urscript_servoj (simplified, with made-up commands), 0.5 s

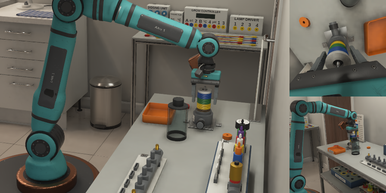R joints -18 7 101 0 71 -81, 688 202 104, 0 0 -100, -99 -16 0, 74. Camera 1161 -1556 767, -36 87 -34, 92 39 2
servoj([-0.3115, 0.1288, 1.7688, 0.0014, 1.2398, -1.4198])
rq_move(83)

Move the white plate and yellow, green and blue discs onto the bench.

servoj([-0.3110, 0.1340, 1.7875, 0.0026, 1.2147, -1.4206])
